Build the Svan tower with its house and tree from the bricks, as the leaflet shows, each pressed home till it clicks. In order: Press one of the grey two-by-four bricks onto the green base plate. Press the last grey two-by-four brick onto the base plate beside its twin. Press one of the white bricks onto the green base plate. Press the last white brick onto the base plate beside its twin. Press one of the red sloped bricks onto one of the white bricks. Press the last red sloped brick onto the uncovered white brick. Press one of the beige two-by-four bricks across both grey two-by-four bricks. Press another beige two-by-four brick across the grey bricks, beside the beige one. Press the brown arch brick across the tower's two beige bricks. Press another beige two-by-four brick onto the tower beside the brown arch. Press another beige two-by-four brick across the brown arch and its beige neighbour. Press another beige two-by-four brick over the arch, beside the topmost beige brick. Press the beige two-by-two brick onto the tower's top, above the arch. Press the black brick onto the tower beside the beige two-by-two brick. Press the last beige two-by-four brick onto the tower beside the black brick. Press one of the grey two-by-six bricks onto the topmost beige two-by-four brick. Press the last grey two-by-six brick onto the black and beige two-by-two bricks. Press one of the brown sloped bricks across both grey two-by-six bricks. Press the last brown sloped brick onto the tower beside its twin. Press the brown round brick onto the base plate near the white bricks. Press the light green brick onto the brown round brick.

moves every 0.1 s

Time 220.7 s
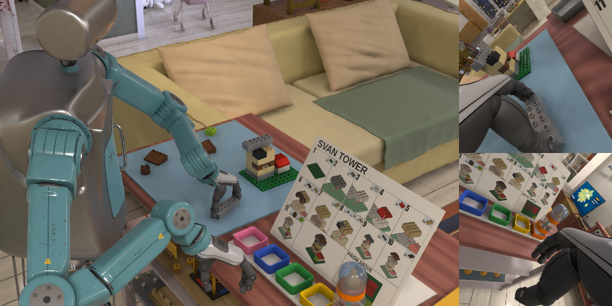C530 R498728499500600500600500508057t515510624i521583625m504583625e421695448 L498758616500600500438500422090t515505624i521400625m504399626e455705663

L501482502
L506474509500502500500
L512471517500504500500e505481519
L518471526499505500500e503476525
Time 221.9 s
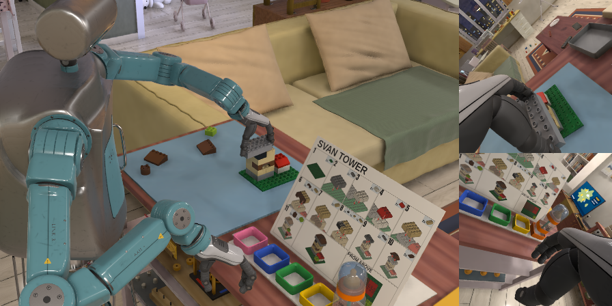C530 R498728499500600500600500508057t515510624i521583625m504583625e421695448 L523728650499600499421499439090t515505624i521400625m504399626e452682687

L521493531500506499500e494488510
L514500522500504500500
L509506513500502500500
L504507506500501499500
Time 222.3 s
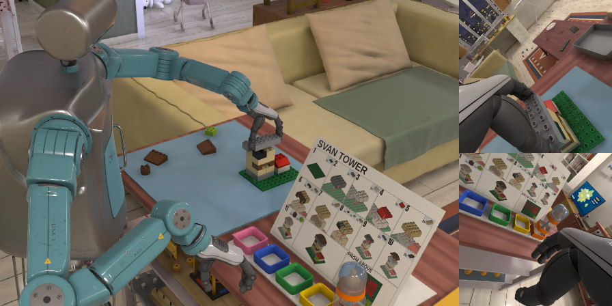C530 R498728499500600500600500508057t515510624i521583625m504583625e421695448 L528728659499600499418499443090t515505624i521400625m504399626e450679690

L501504501
L500502500
L500501499
hold
hold
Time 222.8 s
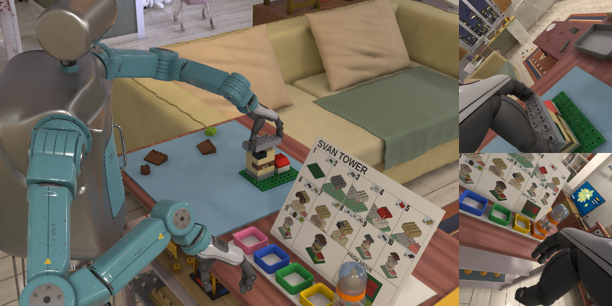C530 R498728499500600500600500508057t515510624i521583625m504583625e421695448 L529729659500600499418500443090t515505624i521400625m504399626e450680690

L498503502500500501500
L496506504
L496507504
L498505502
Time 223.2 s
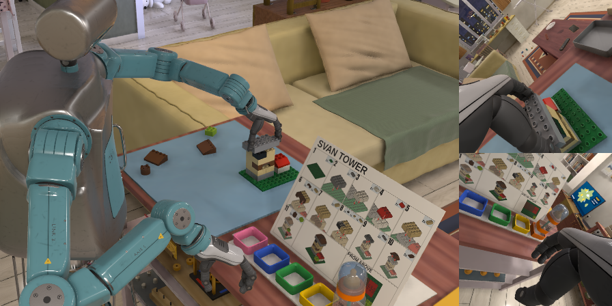C530 R498728499500600500600500508057t515510624i521583625m504583625e421695448 L527731660499600499418499443090t515505624i521400625m504399626e449680691

L500504501
L500504500
L500503500
L500502500
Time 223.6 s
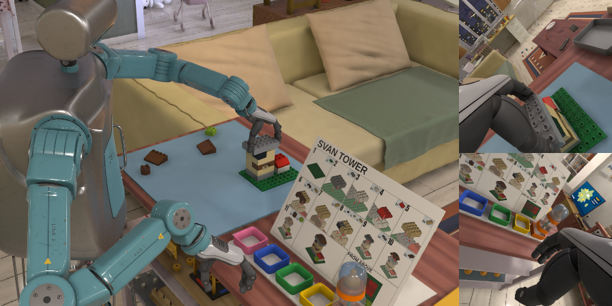C530 R498728499500600500600500508057t515510624i521583625m504583625e421695448 L527732660499600499418499443090t515505624i521400625m504399626e448680691

hold
hold
L500508500
L500514500
L499517500
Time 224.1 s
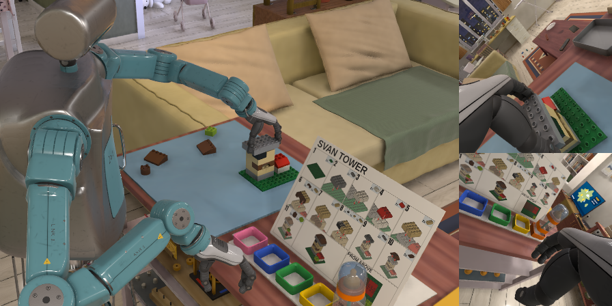C530 R498728499500600500600500508057t515510624i521583625m504583625e421695448 L528733660500600499418500443090t514505624i521400625m504400625e448681690

L499518500
L499517500t502464501i500523503m501509501
hold
L499512500
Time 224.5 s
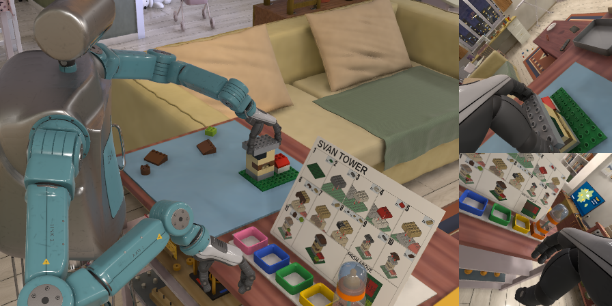C530 R498728499500600500600500508057t515510624i521583625m504583625e421695448 L528733660501600499418500443091t513506624i521400625m504400625e448682690

L499508500500501502500
L499507500
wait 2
L499506500t501482502i500512502m500505500
L499504500t500501500i500501500m500501500
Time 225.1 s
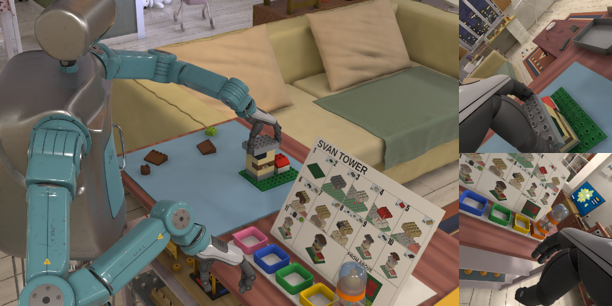C530 R498728499500600500600500508057t515510624i521583625m504583625e421695448 L528733660500600499418499443091t514505624i521400625m504399625e448681691

L500503500i500499500m500499500
Lt500501500i500499500m500499500
L499501499t500501500m500498500
L499500500t500501500i500499500m500497500
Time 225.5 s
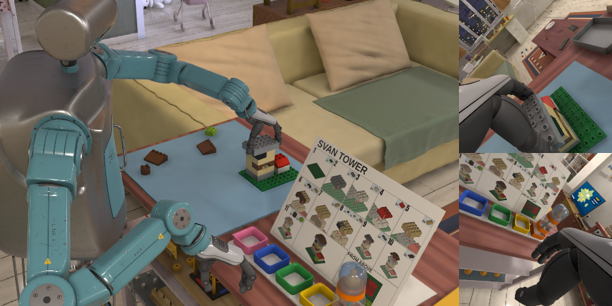C530 R498728499500600500600500508057t515510624i521583625m504583625e421695448 L527734660499600499417499444096t514508624i521397625m504397625e448681690

L500499500t500505499i500497499m500496500
L500496500t501504499m500497500
L500488500
L498482502500498500500t501500500
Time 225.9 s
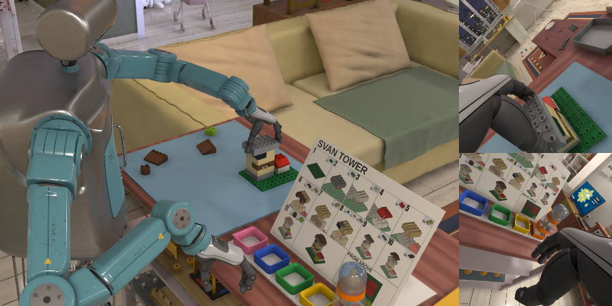C530 R498728499500600500600500508057t515510624i521583625m504583625e421695448 L527731660499600499417499444096t515513623i521394624m504394625e448681691

L493483507500493500500
L487488513500488500500
L482494518501484500500
L479500521501482500500
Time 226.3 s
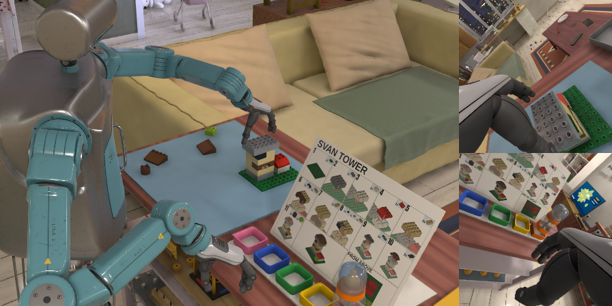C530 R498728499500600500600500508057t515510624i521583625m504583625e421695448 L522726665499600500427499432096t515512623i521394624m504394625e446679693

L478506521500481500500e489498507
L478511521500481500500e489499507
L478514521500481500500
L478515521500481501500
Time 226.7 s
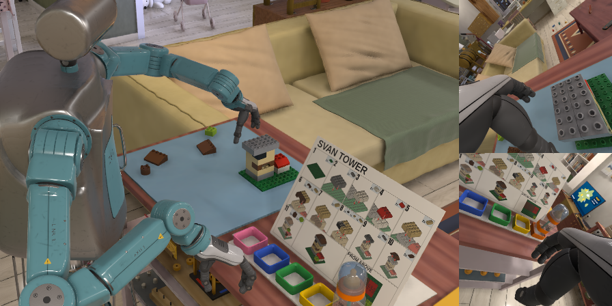C530 R498728499500600500600500508057t515510624i521583625m504583625e421695448 L513730674500600499449500414096t515512623i521394624m504394625e441679696

L479515521501481501500
L479515522501481500500
L478515522500481500500
L478515521500481500500
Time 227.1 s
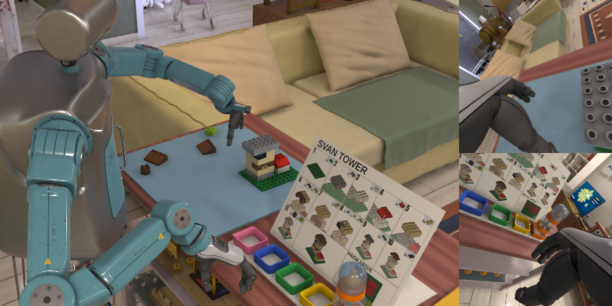C530 R498728499500600500600500508057t515510624i521583625m504583625e421695448 L504736683500600500474500403096t515512623i521394624m504394625e436680698

L478514521500481500500
L479514521501481500500
L479514522501481500500
L478515521500482501500
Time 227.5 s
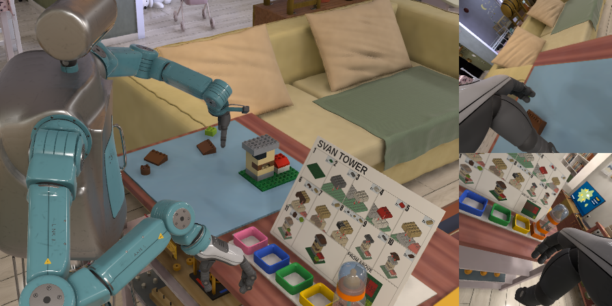C530 R498728499500600500600500508057t515510624i521583625m504583625e421695448 L495742692500600500502500400096t515512623i521394624m504394625e432681700

L478515521500481500500
L479514521500481500500
L481513519500483500500e493497503
L484511516500486500500
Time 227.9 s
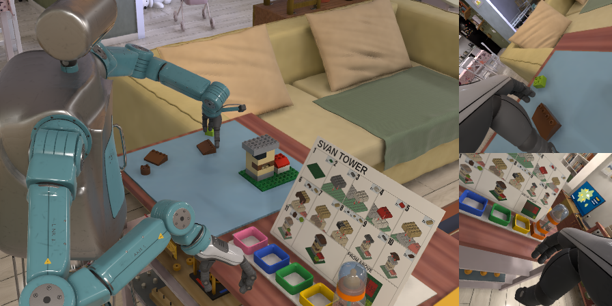C530 R498728499500600500600500508057t515510624i521583625m504583625e421695448 L487748701500600500529500404096t515512623i521394624m504394625e428681701

L488508512501489500500
L491506508500493500500
L495503505500496500500
hold
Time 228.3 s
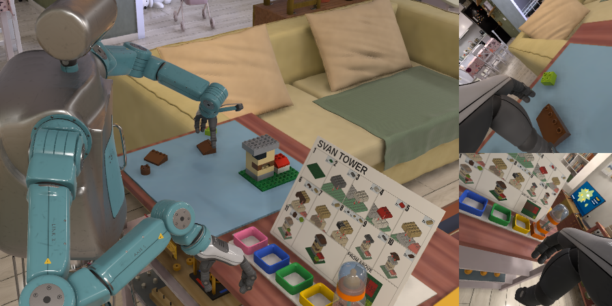C530 R498728499500600500600500508057t515510624i521583625m504583625e421695448 L483751705500600500540500408096t515512623i521394624m504394625e427681701

hold
hold
hold
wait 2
L500509500500501500500t500495501i500504501m500501500
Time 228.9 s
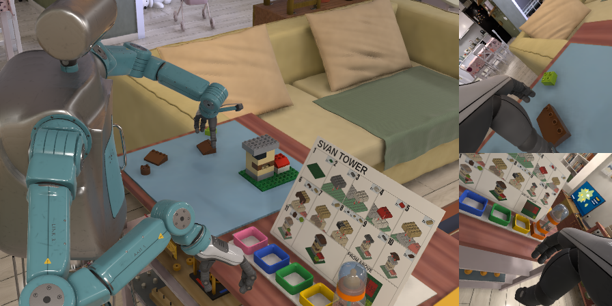C530 R498728499500600500600500508057t515510624i521583625m504583625e421695448 L483751705500600500540500408096t515512623i521394624m504394625e427681701

L499518500t500488502i500512502m500507500
L499520500t500484501i500517501m500512500
L500515501t500486501i500514501m500512500
L500509500t500489500i500511500m500512500
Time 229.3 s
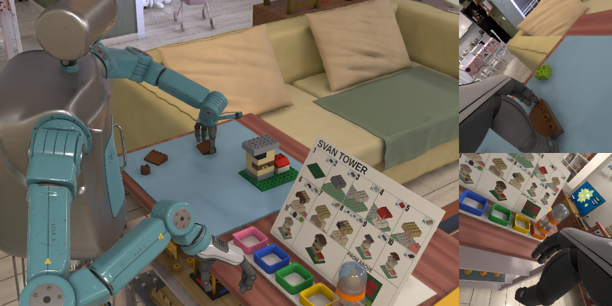C530 R498728499500600500600500508057t515510624i521583625m504583625e421695448 L483758705500600500539500408072t515495625i521411626m504406625e427684700

L500504500t500489500i500511500m500512500
Lt500495500i500505500m500512500
Lt500500499i500500499m500499500
Lt501489499i500507499m500499499
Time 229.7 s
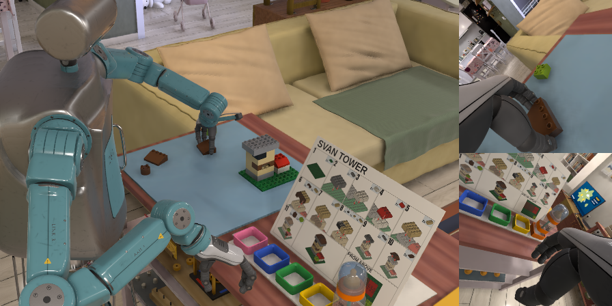C530 R498728499500600500600500508057t515510624i521583625m504583625e421695448 L483759705500600500539500408062t515492624i521416625m504414625e427684700

L500500500t501475497i499515499m500503499
Lt502468495i499521498m501509499
hold
Lt503468493i499525496m500512498
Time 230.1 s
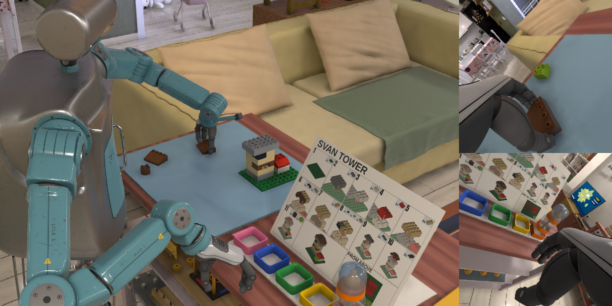C530 R498728499500600500600500508057t515510624i521583625m504583625e421695448 L483759705500600500539500408058t515488624i521416625m504415625e427684700

hold
Lt503469493m500511498
Lt503470494i500523497m501510499
Lt502472495i500522497m501509499
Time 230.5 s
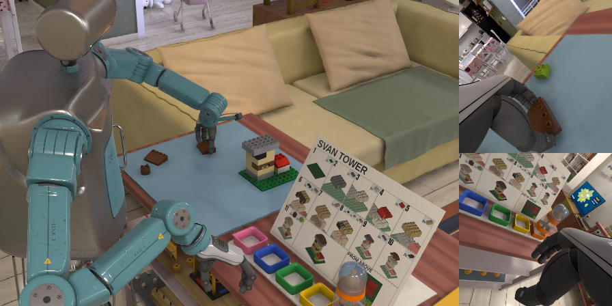C530 R498728499500600500600500508057t515510624i521583625m504583625e421695448 L483759705500600500539500408058t515488624i521416625m504415625e427684700

Lt502473495i500520497
Lt502475496i499519498m500508499
Lt502476496i499518498m500507499
L500499500t502478497
L500491500499501500500i499517498
L501482500499502500500
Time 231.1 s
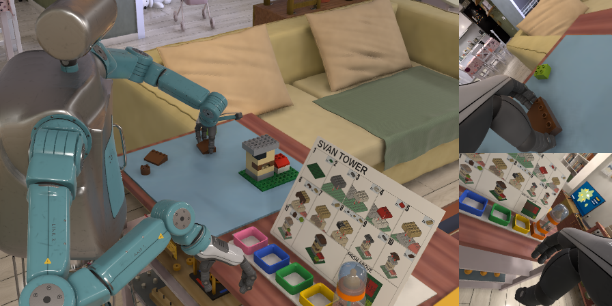C530 R498728499500600500600500508057t515510624i521583625m504583625e421695448 L483757705500600500539500408058t515489624i521416625m504415625e427684700

L503479497500506500500t502477497i499518498
L506482494500511500500t502475496i499519498
L509487493500516500500t502473496i500520498m500508499
L511490492500518500500t502472495i500520497
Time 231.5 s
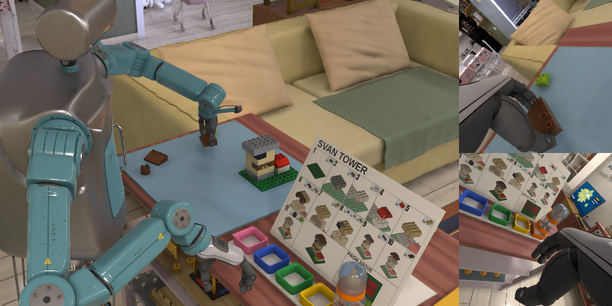C530 R498728499500600500600500508057t515510624i521583625m504583625e421695448 L485750703500600500525500403058t515489624i521417625m504416625e426680702

L511491492500519500500
L511492491500519500500
L510492491500519500500
L511491491500519500500
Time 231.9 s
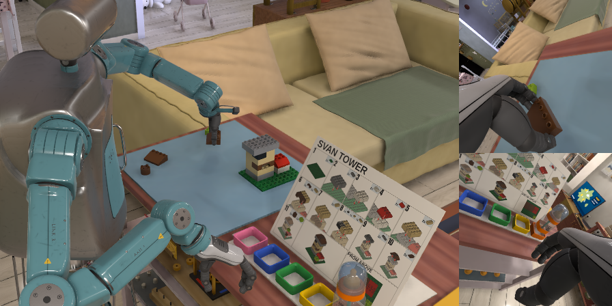C530 R498728499500600500600500508057t515510624i521583625m504583625e421695448 L489746700500600500497500400058t515489624i522417625m504416625e424678703

L511491492500519500500
L511492492500519500500
L510492491500519500500t502473496
L511491491500519500500
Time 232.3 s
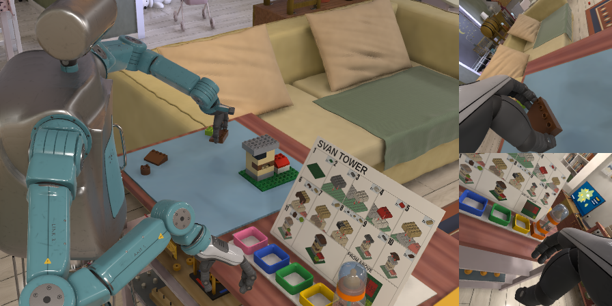C530 R498728499500600500600500508057t515510624i521583625m504583625e421695448 L494743696500600500469500405058t515489624i522417625m504416625e423676704

L511491491500519500500
L511491492500519500500i499518498m500507499
L510491492500519500500
L510491492499519500500
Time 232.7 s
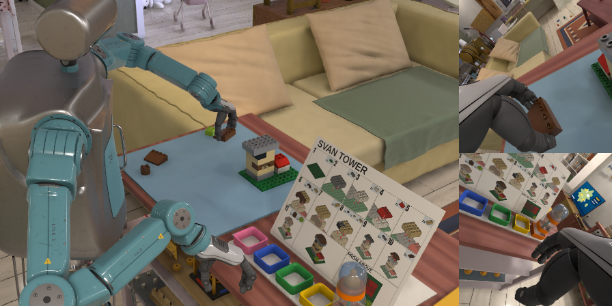C530 R498728499500600500600500508057t515510624i521583625m504583625e421695448 L498739692499600501444500417058t515489625i521417625m504416625e421673705

L511492491499519499500
L511491491500519499500
L511491491500519500500e499491502
L511491492500519500500
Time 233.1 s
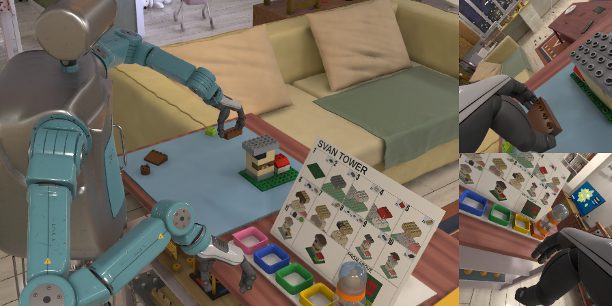C530 R498728499500600500600500508057t515510624i521583625m504583625e421695448 L503735688500600500423500436058t515489625i521417625m504416625e420670706

L511492492500519500500
L510492492499519500500
L510491492499519500500
L511491491500519500500
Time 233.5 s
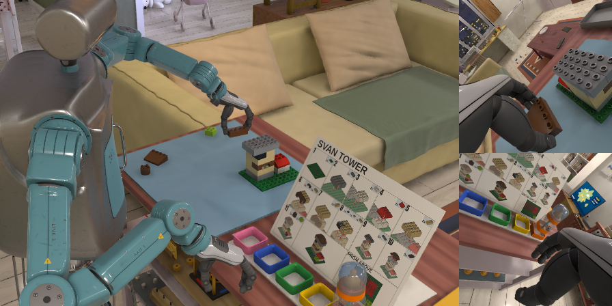C530 R498728499500600500600500508057t515510624i521583625m504583625e421695448 L507732685500600500408500460058t515489625i521417625m504416625e420668706

L511491491500519500500
L511492491500519500500
L511491492500519500500
L511492491500519500500
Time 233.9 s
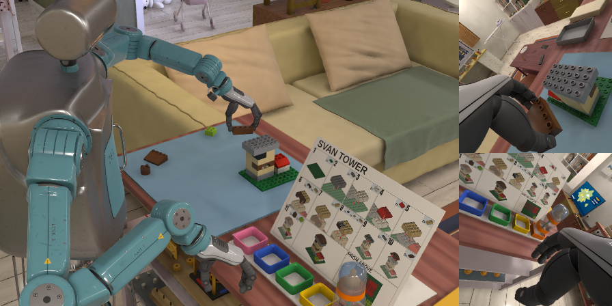C530 R498728499500600500600500508057t515510624i521583625m504583625e421695448 L512728681500600500401500487058t515489625i521417625m504416625e421668706

L510492492500519500500
L510493492499519500500
L511495491499519500500
L511497491500519500500
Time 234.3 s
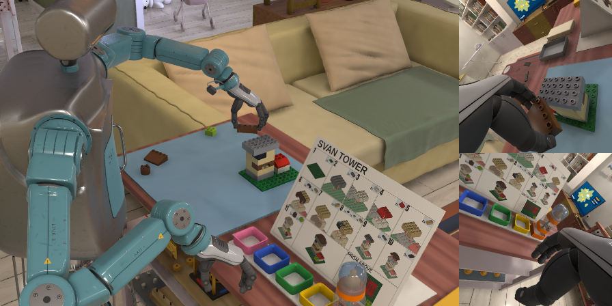C530 R498728499500600500600500508057t515510624i521583625m504583625e421695448 L516725677500600499401500514058t515489625i521417625m504416625e425669705

L511499491500519500500
L511499492500519500500
L511499492500519500500
L510499492500519500500
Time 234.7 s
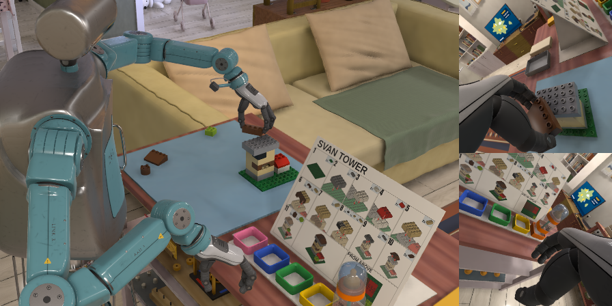C530 R498728499500600500600500508057t515510624i521583625m504583625e421695448 L521724674499600499409500541058t515489625i521417625m504416625e431671703

L510499491500519500500
L511498491500519500500
L511498491501520500500
L510499492501519500500
